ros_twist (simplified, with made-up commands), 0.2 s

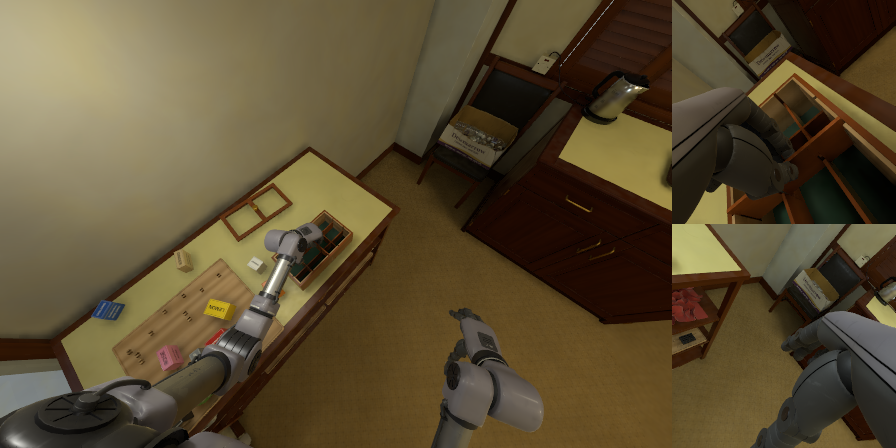R 350 -270 1103, 0 0 -100, 100 0 0, 96, tips 15 -12 123, 26 105 124, 5 106 125, -16 106 122, -40 102 103. L 535 221 936, 10 -3 -99, -86 49 -10, 0, tips 15 -40 123, 21 -54 125, 5 -52 125, -12 -43 56, -28 -40 51. Base. Camera 221 22 1783, 44 16 -88, 34 -94 0

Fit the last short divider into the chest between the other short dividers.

right_twist: {linear: {x: 0.000, y: 0.000, z: 0.000}, angular: {x: 0.00, y: 0.00, z: 0.00}}
right_gripper: {position: 0.096}
right_thumb: {thumb_x: 0.000, thumb_y: 0.000, thumb_z: 0.000}
right_index: {index_x: 0.000, index_y: 0.000, index_z: 0.000}
right_middle: {middle_x: 0.000, middle_y: 0.000, middle_z: 0.000}
right_ring: {ring_x: 0.000, ring_y: 0.000, ring_z: 0.000}
right_little: {little_x: 0.000, little_y: 0.000, little_z: 0.000}
left_twist: {linear: {x: -0.001, y: 0.003, z: -0.023}, angular: {x: 0.00, y: 0.00, z: 0.00}}
left_gripper: {position: 0.000}
left_thumb: {thumb_x: 0.000, thumb_y: 0.000, thumb_z: 0.000}
left_index: {index_x: 0.000, index_y: 0.000, index_z: 0.000}
left_middle: {middle_x: 0.000, middle_y: 0.000, middle_z: 0.000}
left_ring: {ring_x: 0.000, ring_y: 0.000, ring_z: 0.000}
left_little: {little_x: 0.000, little_y: 0.000, little_z: 0.000}
cmd_vel: {linear: {x: 0.000, y: 0.000}, angular: {z: 0.00}}
